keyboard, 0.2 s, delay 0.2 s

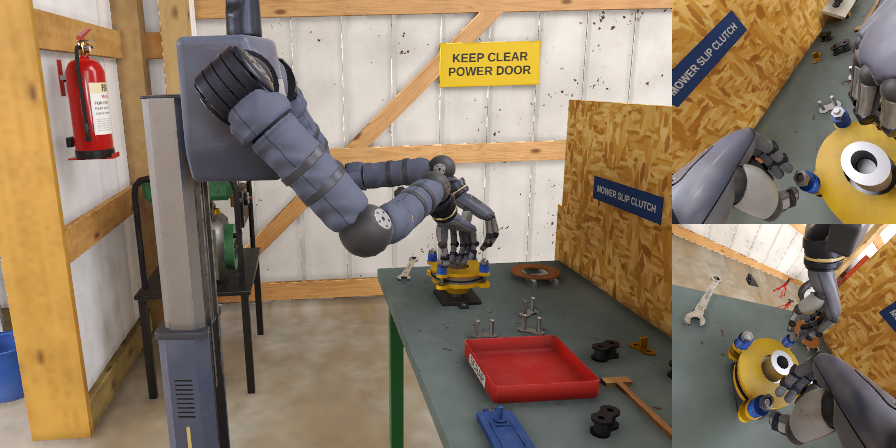R 265 429 1348, 0 100 0, 66 0 75, 17, tips 15 30 125, 21 63 125, 4 63 125, -13 64 121, -27 66 109. L 360 431 1479, 0 100 0, -90 0 44, 17, tips 15 -31 124, 21 -63 125, 4 -63 125, -13 -64 121, -28 -65 109. Base. Camera 553, -1 24 97, 100 3 0

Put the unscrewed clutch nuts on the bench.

R> a4 w2 i1 e1 z13 thumb 0 -4 0 index 0 5 0 middle 0 5 0 ring 0 4 0 little 0 4 0 L> a3 s2 e3 z13 thumb 0 5 0 index 0 -5 0 middle 0 -4 0 ring 0 -4 0 little 0 -5 0
